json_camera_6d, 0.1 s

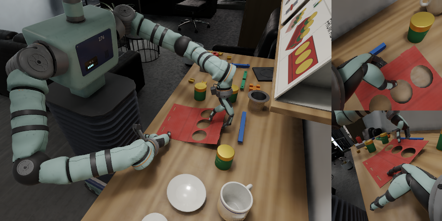R -33 97 789, -26 -11 96, 97 -5 25, 60, tips 13 -11 103, 16 87 104, 5 36 62. L 202 49 787, -48 72 50, -83 -56 1, 36, tips 13 -15 104, 18 -64 105, 3 -63 105. Base. Camera 606, -5 -75 -66
{"right": {"position": [-0.033, 0.097, 0.789], "rotation": [-0.023, -0.993, -0.120, 0.967, -0.053, 0.251], "gripper": 0.060, "thumb": [0.013, -0.011, 0.103], "index": [0.016, 0.087, 0.104], "middle": [0.005, 0.036, 0.062]}, "left": {"position": [0.202, 0.049, 0.787], "rotation": [-0.289, 0.407, -0.866, -0.828, -0.560, 0.013], "gripper": 0.036, "thumb": [0.013, -0.015, 0.104], "index": [0.018, -0.064, 0.105], "middle": [0.003, -0.063, 0.105]}, "base": [0.000, 0.000, 0.000]}

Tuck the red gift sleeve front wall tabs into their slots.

{"right": {"position": [-0.035, 0.102, 0.794], "rotation": [0.006, -0.994, -0.105, 0.961, -0.023, 0.276], "gripper": 0.045, "thumb": [0.013, -0.011, 0.103], "index": [0.004, 0.072, 0.105], "middle": [0.005, 0.037, 0.062]}, "left": {"position": [0.203, 0.050, 0.787], "rotation": [-0.289, 0.407, -0.866, -0.828, -0.561, 0.013], "gripper": 0.036, "thumb": [0.013, -0.015, 0.104], "index": [0.018, -0.064, 0.105], "middle": [0.004, -0.063, 0.105]}, "base": [0.000, 0.000, -0.001]}
